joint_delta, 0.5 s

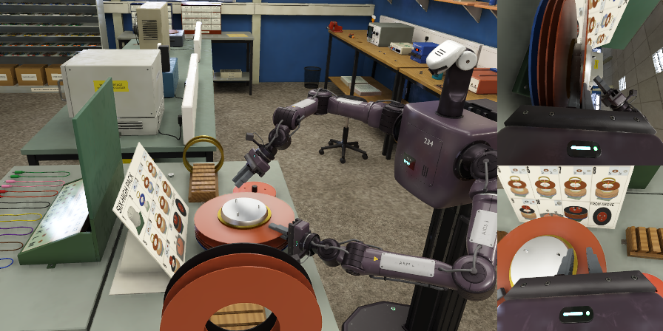R joints 93 55 -89 100 -59 -30 127, 659 -252 1001, 71 -3 -70, -3 -100 1, 24. L joints 42 37 -67 91 -1 10 142, 601 -48 930, 53 -85 -5, 2 -4 100, 2. Torso joints 688. Base. Camera 1022 968 1680, -28 -85 -44, -95 30 2

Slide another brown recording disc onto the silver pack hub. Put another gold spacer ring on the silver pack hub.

R508562518515495533461500 L494493499487504510494498
